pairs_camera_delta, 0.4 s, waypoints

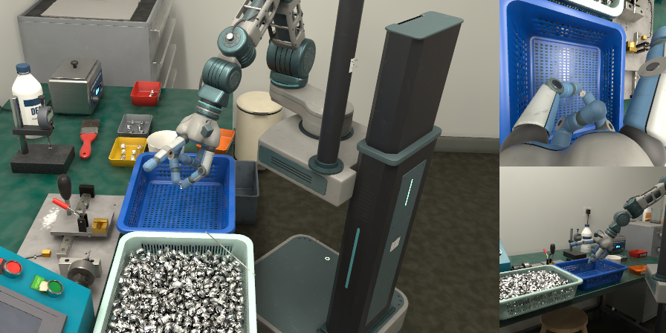R -160 31 1225, -37 92 9, -78 -36 50, 8, tips 0 -14 157, 126 0 136, 0 13 158, 23 0 98. Camera 1546, 6 -84 -53

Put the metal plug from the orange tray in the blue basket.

position x=-3 y=+54 z=+35 rotation rx=+0.0 ry=+0.2 rz=+0.3 grip=-8 thumb thumb_x=+0 thumb_y=+6 thumb_z=-3 index index_x=-1 index_y=+0 index_z=+0 middle middle_x=+0 middle_y=-8 middle_z=-4 ring ring_x=+0 ring_y=+0 ring_z=+0
